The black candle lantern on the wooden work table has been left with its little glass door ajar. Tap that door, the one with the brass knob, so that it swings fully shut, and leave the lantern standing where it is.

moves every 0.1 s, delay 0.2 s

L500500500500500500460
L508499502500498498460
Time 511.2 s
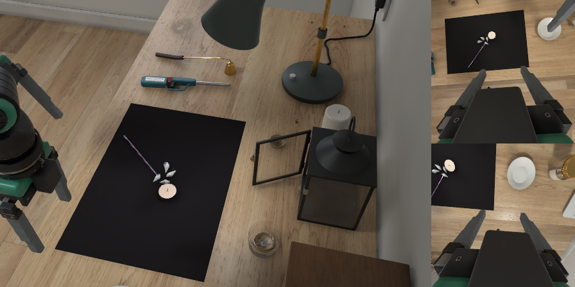C548 R439644342500600500478500402080e399539325 L426643387547588489478500402080e343563406

L520498504499496495460
L538495509498493491460
L554492515498490486460
L563489522498488483460
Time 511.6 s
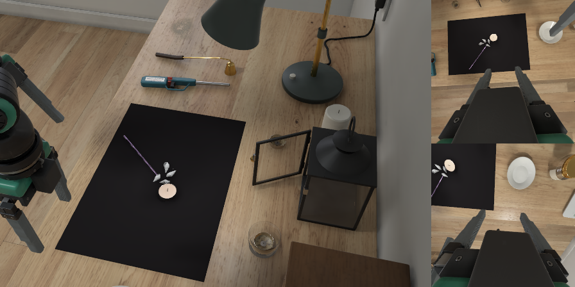C548 R439644342500600500478500402080e398539325 L429643388550586490480500402047e343563405

L566486527498487482500
L560484528499488484500
L550485526500490486500
L535488519500493490500
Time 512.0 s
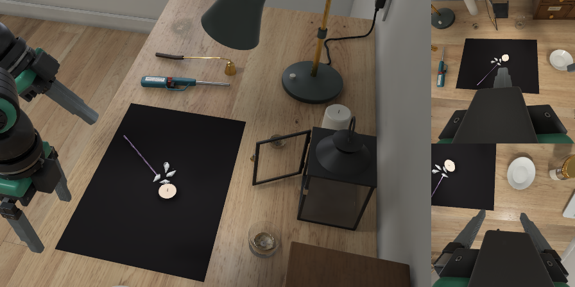C548 R439644342500600500478500402080e398539325 L451639396567575496495500400000e355566401

L519493512
hold
hold
hold
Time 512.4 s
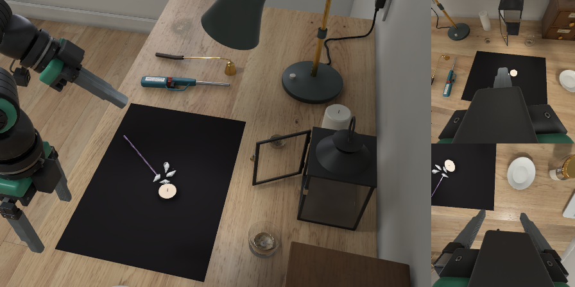C548 R439644342500600500478500402080e398539325 L460636400573569500501500400000e360567400

hold
B501501499
B505508492
B512520480
B520532468
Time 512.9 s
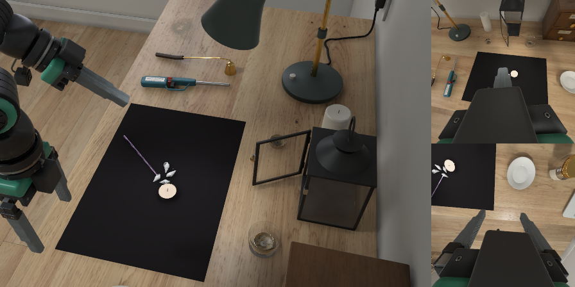C548 R439644342500600500478500403080e399539325 L460636400573568500500500400000e360567400

B527542458
B531548452
B532549451
B530546453
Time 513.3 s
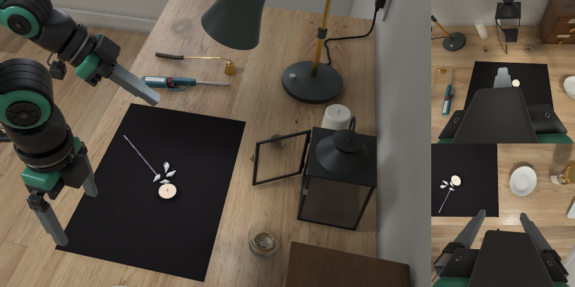C548 R450644345500600500468500405080e406539332 L477636401573568493490500400000e374567410

B526540459
B519531469
B511518482
hold
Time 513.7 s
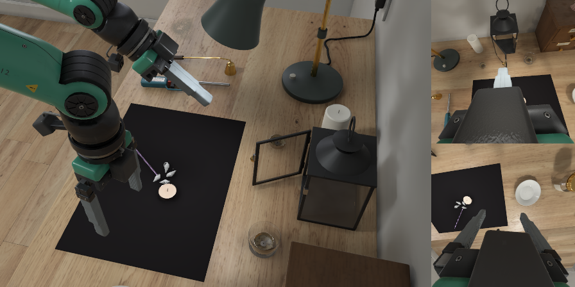C548 R465644349500600500456500410080e421539341 L499635400571568483477500403000e399567423

hold
hold
hold
hold
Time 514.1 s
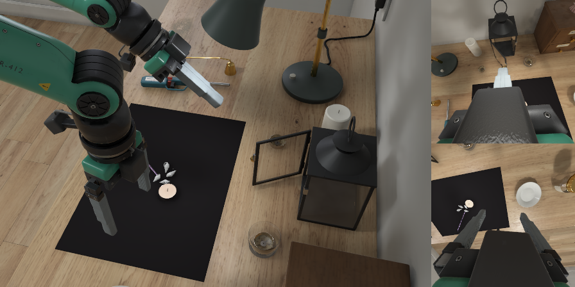C548 R467644348500600500454500411080e424539343 L502636400571569482475500403000e405567425

hold
R500503500e500503500 L500503500
R500509500e500509500 L500509500e500509500
R500518500e500518500 L500517500e500518500
R500526500e496529499 L500526500e501524500
R500533500e493536499 L500533500e502528499
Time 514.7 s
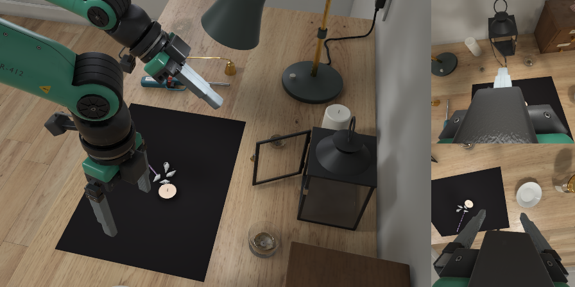C548 R467646348500600500454500411080e424542343 L502638400571568482475500403000e405569425

R500536500e493537499 L500535500e503530499
R501535500e496535499 L500534500e502530499
R502533500e498532500 L500532500e501530500
R502531500e499530500 L500531500e500530500
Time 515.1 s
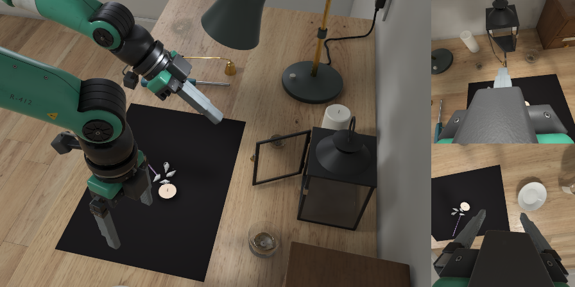C548 R466655348501600500454500411080e422551343 L502648400571568482475500403000e406576425

R501531500e500530500 L500530500e500530500
R501531500e500530500 L500530500e500530500
R501530500e501529500 L500529500e499530500
R501526500e506523501 L499524500e497530501
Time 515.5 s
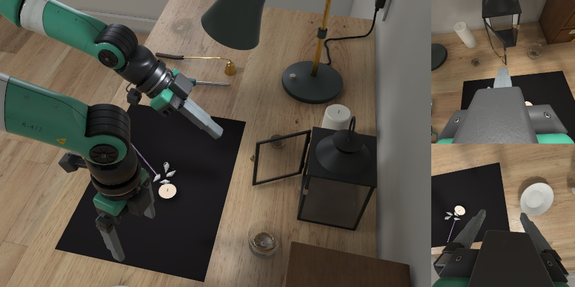C548 R467666348501600500454501411080e422561342 L502658400571568482475500403000e406586425

R501518500e507514501 L500517500e497522501
Re506506501
hold
L500501500
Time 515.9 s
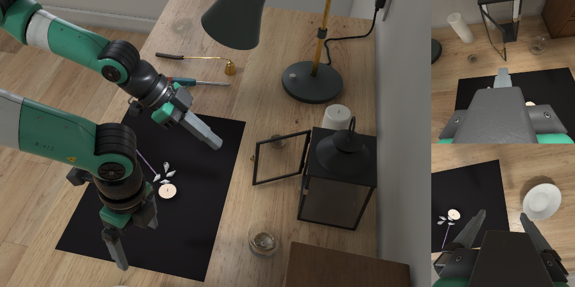C548 R467674348500600500454500411080e424569343 L502665400571568482475500403000e405597425

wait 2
L513498502
L527496504
L542494504
L549493502
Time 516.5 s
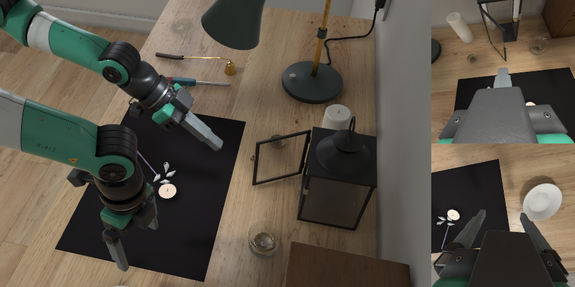C548 R467674348500600500454500411080e424569343 L503665400571569482475500403000e406597425

L548495497
L541496491
R500500500 L529498483500501499500
L519499476
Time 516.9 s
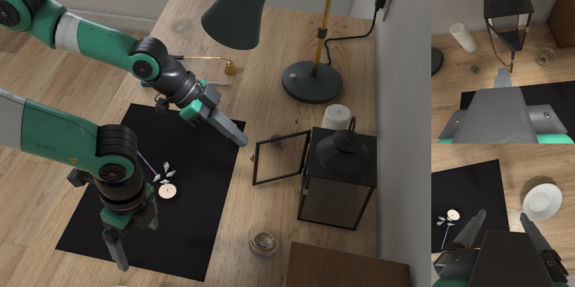C548 R467674348500600500454500411080e424569343 L517664401571568482475500403000e418597422

L515499470499502497500
L516499468499503497500
L520500468499504496500
L524500469499504496500
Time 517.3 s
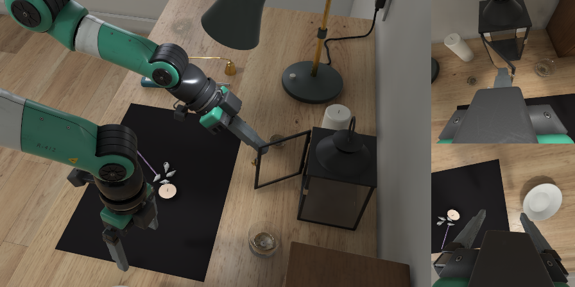C548 R467674348500600500454500411080e424570343 L526663393572567481474500403000e430595418

L525500474499503496500
L525500479499503497500
L521500485499503498500
L517499490
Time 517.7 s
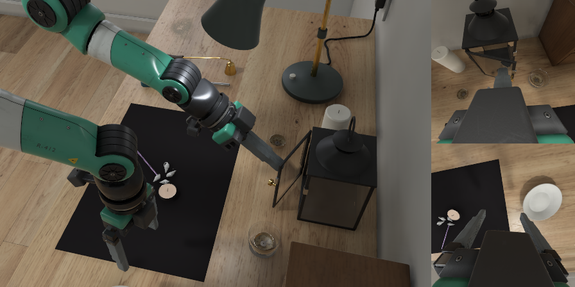C548 R467674348500600500454500411080e424570343 L533663384574564477470500404000e438592415

L511499495
hold
hold
hold
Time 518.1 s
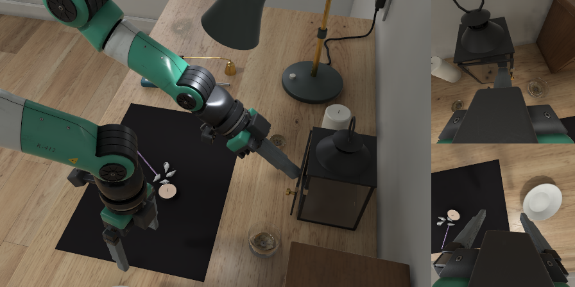C548 R467674348500600500454500411080e423570343 L539663380574562475468500405000e447587411

hold
L492500503
L482500506500500499540
L468500511500500499540
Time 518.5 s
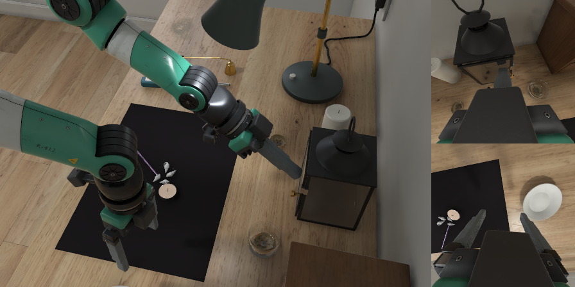C548 R467674348500600500454500411080e423570343 L539663380574562475468500405000e447587411

L459499514500500499540
L454498516500500500540
L453497516500500500540
L458497514499500500540
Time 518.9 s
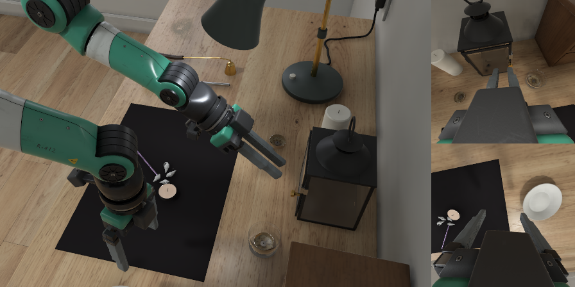C548 R467674348500600500454500411080e423570343 L530663383575562475468500405027e436593415

L466498512499500500532
L478499508
hold
hold
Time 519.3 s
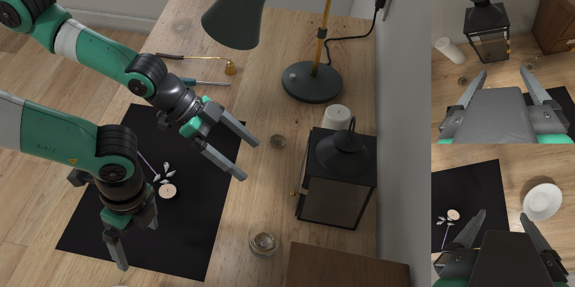C548 R467674348500600500454500411080e423570343 L516662388574562475468500405080e419597421

hold
hold
hold
hold
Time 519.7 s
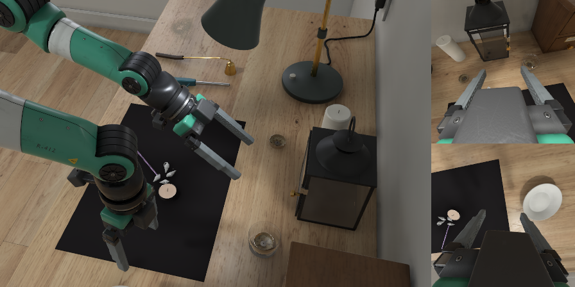C548 R467674348500600500454500411080e423570343 L515662389574562475468500405080e416597422

hold
hold
hold
hold
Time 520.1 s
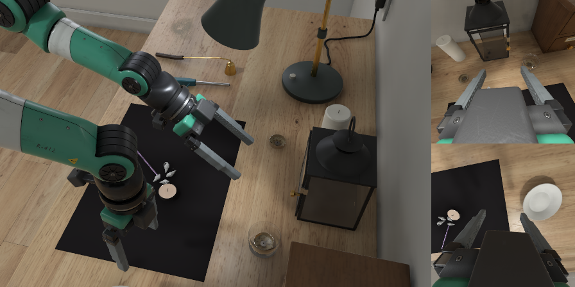C548 R467674348500600500454500411080e423570343 L515662389574562475468500405080e416597422

hold
hold
hold
hold
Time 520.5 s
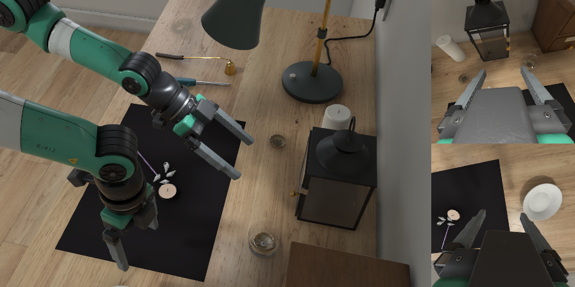C548 R467674348500600500454500411080e423570343 L515662389574562475468500405080e416597422

done
